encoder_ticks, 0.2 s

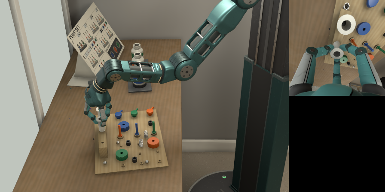R joints 12 36 71 -18 -71 -153, 614 -150 109, 0 0 -100, -78 63 0, 18, tips 0 -17 151, 15 9 151, -15 9 152. Torso joints 778. Base. Camera 1084 1072 1094, -40 -73 -56, -86 51 -5
2189,2459,2850,1846,1244,308,18,0,-17,151,15,9,151,-15,9,152,778,0,0,2048

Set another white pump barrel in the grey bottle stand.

2189,2470,2893,1851,1194,291,3,0,-8,147,4,2,145,-3,2,146,778,0,0,2048
